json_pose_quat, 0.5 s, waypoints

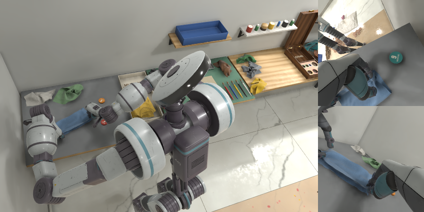R 639 134 37, 26 4 -96, 96 12 26, 0, tips 21 53 152, 30 65 156, 6 55 151. L 651 372 43, 53 -21 -82, 84 17 51, 30, tips 21 -32 153, 30 -84 155, 6 -83 155. Base. Camera -381 511 1531, 45 -42 -78, -58 -81 10
{"right": {"position": [0.639, 0.134, 0.037], "rotation": [0.087, 0.656, 0.743, 0.101], "gripper": 0.000, "thumb": [0.021, 0.053, 0.152], "index": [0.030, 0.065, 0.156], "middle": [0.006, 0.055, 0.151]}, "left": {"position": [0.651, 0.372, 0.043], "rotation": [0.281, 0.636, 0.711, 0.107], "gripper": 0.030, "thumb": [0.021, -0.032, 0.153], "index": [0.030, -0.084, 0.155], "middle": [0.006, -0.083, 0.155]}, "base": [0.000, 0.000, 0.000]}

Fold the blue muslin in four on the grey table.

{"right": {"position": [0.639, 0.134, 0.036], "thumb": [0.025, 0.081, 0.140], "index": [0.029, 0.040, 0.145], "middle": [0.007, 0.051, 0.149]}, "left": {"position": [0.648, 0.372, 0.048], "thumb": [0.021, -0.032, 0.154], "index": [0.030, -0.083, 0.154]}}
